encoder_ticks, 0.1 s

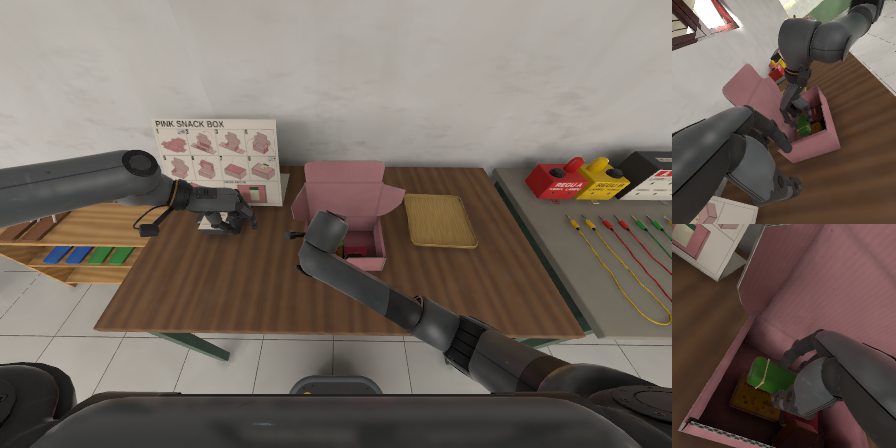R joints 23 12 -54 102 -9 -92 69, 513 16 857, -1 -1 -100, 99 -16 0, 11, tips 17 37 123, 27 84 125, 6 44 65, -13 41 58. L joints 59 99 -71 122 139 -37 -62, 478 233 975, 7 -19 -98, -33 92 -21, 19, tips 17 -22 124, 26 -71 125, 6 -44 75, -13 -40 67. Torso joints 678. Base. Head 0 52. Camera 126 1 1426, 62 0 -78, 0 -100 0
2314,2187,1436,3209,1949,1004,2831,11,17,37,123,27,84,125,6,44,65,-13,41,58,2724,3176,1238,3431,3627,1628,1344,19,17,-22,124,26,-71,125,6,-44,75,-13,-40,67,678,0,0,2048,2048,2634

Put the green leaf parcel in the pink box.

2301,2192,1426,3181,1941,1044,2845,0,17,41,122,26,78,125,6,44,65,-13,41,58,2723,3176,1239,3430,3629,1628,1341,19,17,-21,123,26,-71,125,6,-44,75,-13,-40,66,678,0,0,2048,2048,2634
